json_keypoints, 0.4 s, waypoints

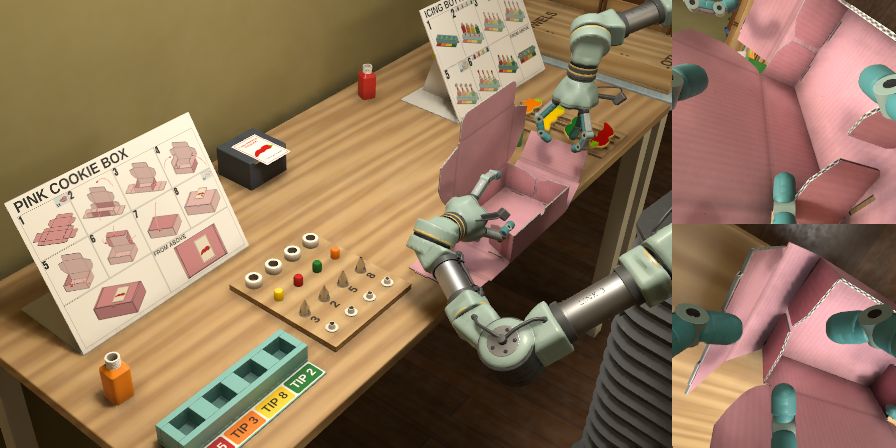R 499 -91 144, -2 12 -99, -13 98 12, 58, tips 0 -37 138, 32 18 138, -32 18 138. L 496 164 103, 18 -96 -19, -86 -7 -50, 104, tips 0 60 147, 52 -30 147, -52 -29 146. Base. Camera -358 1406 1123, 59 -56 -59, -68 -73 1
{"right": {"points": [500.7, -105.5, 263.2, 503.9, -129.2, 139.3, 493.8, -52.6, 148.9], "thumb": [0.0, -36.7, 137.5], "index": [32.2, 18.5, 138.0], "middle": [-32.1, 18.3, 138.0]}, "left": {"points": [474.4, 280.0, 126.3, 442.9, 160.3, 72.4, 550.0, 168.4, 134.1], "thumb": [0.0, 60.0, 146.7], "index": [52.5, -30.2, 146.7], "middle": [-51.8, -29.2, 146.3]}, "base": [0.0, 0.0, 0.000]}

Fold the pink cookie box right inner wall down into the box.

{"right": {"points": [538.0, -176.7, 261.6, 541.2, -198.3, 137.3, 531.1, -121.4, 148.3], "thumb": [0.0, -36.1, 137.9], "index": [32.5, 18.7, 138.6], "middle": [-32.5, 18.4, 138.5]}, "left": {"points": [476.7, 279.6, 108.3, 433.1, 158.9, 50.2, 563.1, 168.9, 120.2], "thumb": [0.0, 69.1, 145.7], "index": [52.7, -31.0, 147.0], "middle": [-82.3, -25.2, 138.3]}, "base": [-0.1, 0.0, 0.000]}
